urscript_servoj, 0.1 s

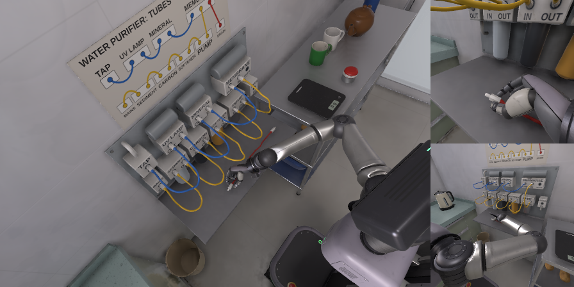R joints 80 48 85 110 57 27 -95, 509 38 831, -10 70 -71, 99 14 0, 5, tips 14 27 103, 14 52 104, 6 37 55, -9 34 50. Torso joints 667. Base. Camera 211 270 1786, 43 -31 -85, -75 -65 -15
servoj([1.3967, 0.8408, 1.4805, 1.9158, 1.0035, 0.4785, -1.6565])
rq_move(238)
set_thumb([0.014, 0.027, 0.103])
set_index([0.014, 0.052, 0.104])
set_middle([0.006, 0.037, 0.055])
set_ring([-0.009, 0.034, 0.050])
set_torso([0.667])
set_base([0.000, 0.000, 0.0000])

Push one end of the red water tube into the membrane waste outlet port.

servoj([1.3321, 0.8326, 1.5022, 1.8948, 0.9594, 0.4643, -1.6606])
rq_move(241)
set_base([0.000, 0.000, 0.0003])
